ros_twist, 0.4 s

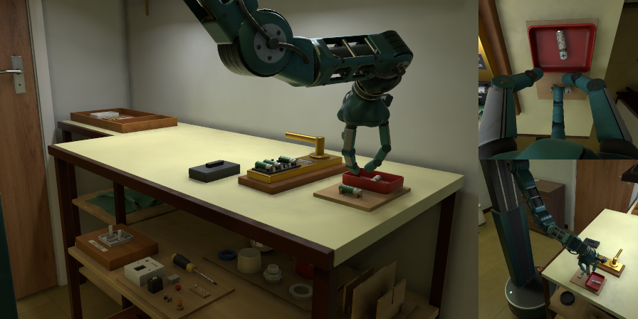R 602 -21 66, 11 6 -99, -42 -90 -10, 30, tips 0 -37 153, 14 8 152, -14 8 152. Base. Camera -121 -524 288, 60 76 -24, 78 -62 0

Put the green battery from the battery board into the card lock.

twist: {linear: {x: -0.048, y: -0.003, z: 0.003}, angular: {x: -0.03, y: 0.09, z: 0.69}}
gripper: {position: 0.029}
thumb: {thumb_x: 0.000, thumb_y: 0.000, thumb_z: 0.000}
index: {index_x: 0.000, index_y: 0.000, index_z: 0.000}
middle: {middle_x: 0.000, middle_y: 0.000, middle_z: 0.000}
cmd_vel: {linear: {x: 0.000, y: 0.000}, angular: {z: 0.000}}
